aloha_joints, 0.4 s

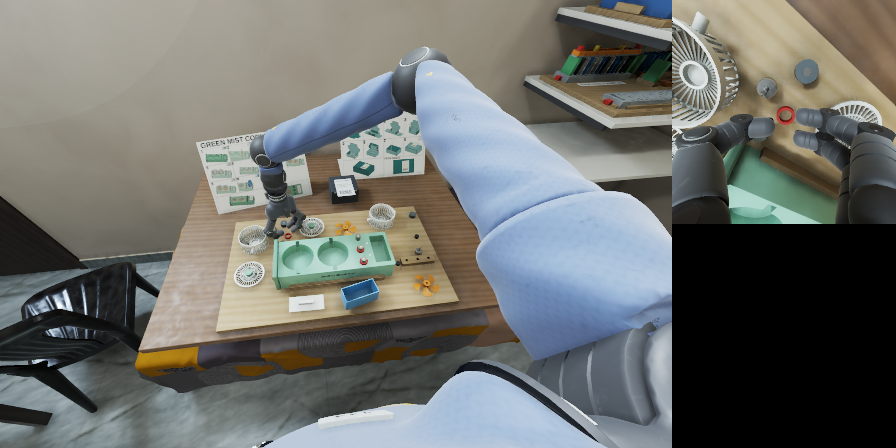R joints 95 17 -120 87 -62 5 -132, 814 -44 847, 0 -1 -100, 38 -93 2, 22, tips 0 -22 156, 15 22 159, -15 22 159. Torso joints 778. Base. Head -18 47. Camera 135 -28 1593, 65 -21 -73, -30 -95 0
[1.653, 0.290, -2.103, 1.513, -1.080, 0.092, -2.302, 0.14, 0.000, -0.022, 0.156, 0.015, 0.022, 0.159, -0.015, 0.022, 0.159, 0.778, 0.000, 0.000, 0.000, -0.307, 0.815]

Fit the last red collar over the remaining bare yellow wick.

[1.626, 0.284, -2.112, 1.495, -1.062, 0.071, -2.304, 0.17, 0.000, -0.025, 0.158, 0.015, 0.023, 0.161, -0.015, 0.024, 0.160, 0.778, 0.000, 0.000, 0.000, -0.307, 0.815]
